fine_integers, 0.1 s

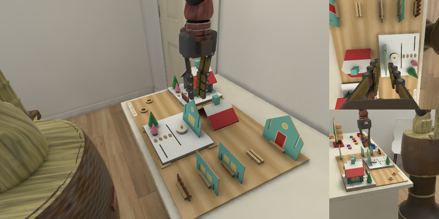R 491 192 172, -5 -1 -100, -97 -22 5, 22. Camera 338 -312 475, 8 82 -57, 98 -17 -11
49086,19232,17182,24220,-19326,-478,2200

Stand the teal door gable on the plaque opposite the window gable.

53232,16455,18825,24249,-19350,-367,2200
